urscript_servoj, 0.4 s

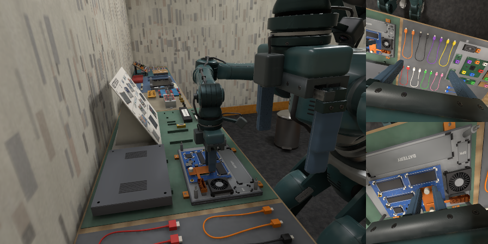R joints 95 11 -94 93 95 -86 82, 422 24 42, 0 0 -100, 0 100 0, 25. L joints 142 59 -114 98 -61 108 -142, 398 325 266, 0 0 -100, 0 100 0, 110. Torso joints 267. Base. Camera 570 576 407, -12 -92 -37, -99 15 -5
servoj([1.6619, 0.1966, -1.6466, 1.6239, 1.6551, -1.5060, 1.4233]) # right
rq_move(196) # right
servoj([2.4825, 1.0304, -1.9956, 1.7139, -1.0731, 1.8785, -2.4780]) # left
rq_move(0) # left
set_torso([0.267])
set_base([0.000, 0.000, 0.0000])

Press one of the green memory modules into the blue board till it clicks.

servoj([1.6850, 0.2248, -1.6246, 1.6505, 1.6772, -1.5315, 1.4227]) # right
